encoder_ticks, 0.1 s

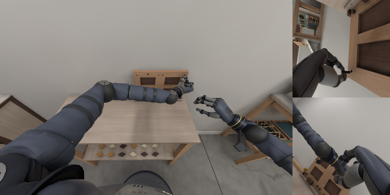R joints 10 69 -30 116 4 26 58, 477 -173 231, 47 73 -50, 27 42 87, 32, tips 15 24 124, 24 70 125, 6 70 126, -10 40 66, -22 39 60. L joints 77 8 -99 81 -13 -42 -42, 687 -124 240, 92 -15 35, -16 69 71, 1, tips 15 -36 124, 16 -58 126, 7 -45 63, -10 -43 56, -22 -42 50. Torso joints 766. Base. Head 12 47. Camera 128 16 617, 67 14 -73, 21 -98 0
2163,2831,1708,3369,2099,2345,2711,32,15,24,124,24,70,125,6,70,126,-10,40,66,-22,39,60,2919,2144,922,2971,1896,1574,1566,1,15,-36,124,16,-58,126,7,-45,63,-10,-43,56,-22,-42,50,766,0,0,2048,2184,2583

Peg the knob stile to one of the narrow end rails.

2164,2831,1708,3369,2098,2344,2712,32,15,24,124,24,70,125,6,70,125,-10,40,66,-21,39,59,2917,2145,923,2967,1894,1579,1568,0,16,-44,121,17,-49,123,7,-45,63,-10,-44,56,-22,-42,50,766,0,0,2048,2186,2583
